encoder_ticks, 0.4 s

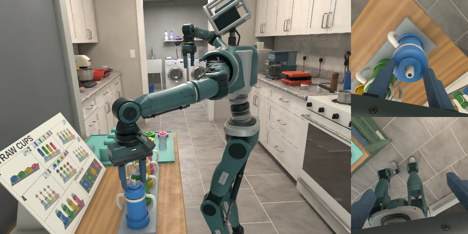R joints 127 46 -91 121 -55 98 -103, 316 -156 371, 0 0 -100, 0 -100 0, 110. L joints 90 106 -98 55 -86 84 93, 150 778 145, -1 0 -100, 58 81 -1, 46. Torso joints 472. Base. Camera -205 1281 522, 38 -87 -30, -92 -39 -3
3493,2576,1010,3421,1426,3168,873,110,3076,3257,936,2671,1069,3008,3103,46,472,0,0,2048

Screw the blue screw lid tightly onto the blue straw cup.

3495,2575,1011,3418,1429,3171,872,110,3056,3263,943,2680,1082,2994,3704,46,469,0,0,2048
